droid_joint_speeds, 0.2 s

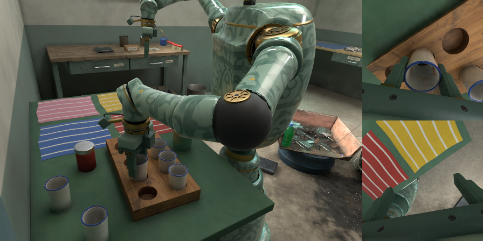R joints -8 122 11 117 -89 81 -173, 405 -388 1062, 5 0 -100, 0 -100 0, 110. L joints 78 59 -88 115 105 -98 62, 419 269 877, -1 0 -100, -42 -91 1, 52. Torso joints 320. Base. Camera 383 805 1297, -13 -88 -45, -99 11 6

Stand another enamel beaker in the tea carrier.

[0.00, 0.00, 0.00, 0.00, 0.00, 0.00, 0.00, 0.00, -0.06, -0.01, -0.01, -0.02, -0.08, 0.06, -0.02, 0.57, 0.000, 0.000, 0.000, 0.00]
